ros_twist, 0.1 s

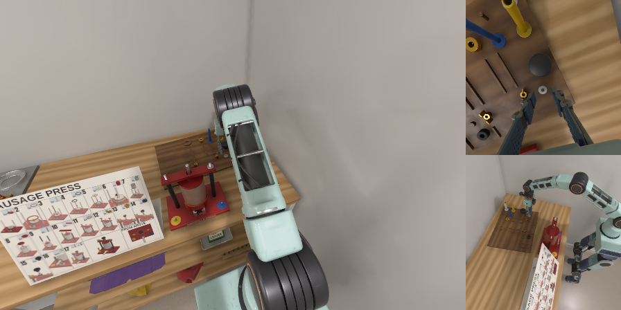R 666 -110 61, 0 0 -100, -14 -99 0, 40. Base. Camera -3 106 709, 67 -25 -70, -36 -93 0

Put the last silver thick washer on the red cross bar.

twist: {linear: {x: 0.000, y: 0.000, z: 0.000}, angular: {x: 0.00, y: 0.00, z: 0.00}}
gripper: {position: 0.040}
cmd_vel: {linear: {x: 0.000, y: 0.000}, angular: {z: 0.00}}
